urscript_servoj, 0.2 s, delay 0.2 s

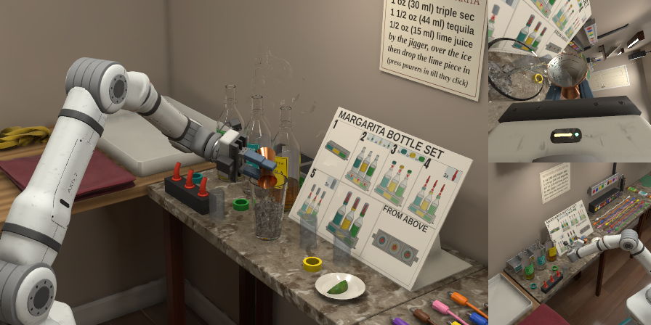R joints -42 37 92 -79 84 -124, 632 223 192, 62 -75 -22, -9 -35 93, 30. Torso joints 398. Base. Camera 23 -1228 865, 33 86 -38, 93 -36 0
servoj([-0.7334, 0.6475, 1.6019, -1.3722, 1.4646, -2.1706])
rq_move(184)
set_torso([0.398])
set_base([0.000, 0.000, 0.0000])

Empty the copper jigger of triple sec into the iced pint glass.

servoj([-0.7438, 0.7070, 1.5737, -1.4991, 1.6182, -2.4151])
rq_move(188)
